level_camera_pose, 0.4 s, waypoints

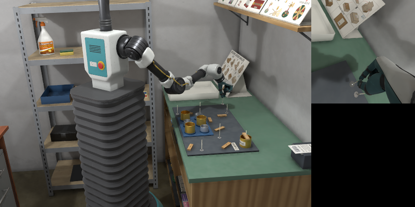R 421 736 1947, 0 100 0, 82 0 57, 0, tips 15 37 124, 16 52 125, 7 44 72, -10 40 65, -21 39 58. Base. Camera 850, -1 37 93, 100 3 0
R605684737500600500582500557000t500500500i500500500m500500500r500500500l500500500 B500500500

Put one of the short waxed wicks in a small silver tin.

R573681711500600500582500557000t500501499i501498500
